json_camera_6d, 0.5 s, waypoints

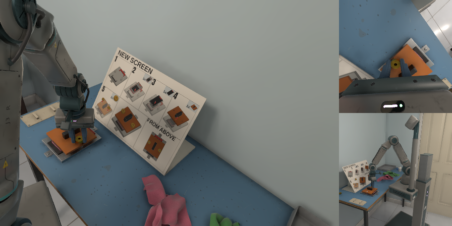R -311 89 787, -14 75 64, -98 0 -21, 25. Camera 673, 15 -75 -64
{"arm": {"position": [-0.311, 0.089, 0.787], "rotation": [0.158, 0.656, -0.738, -0.977, -0.003, -0.212], "gripper": 0.025}}

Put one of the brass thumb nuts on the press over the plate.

{"arm": {"position": [-0.315, 0.088, 0.789], "rotation": [-0.830, 0.251, -0.498, -0.535, -0.608, 0.587], "gripper": 0.017}}
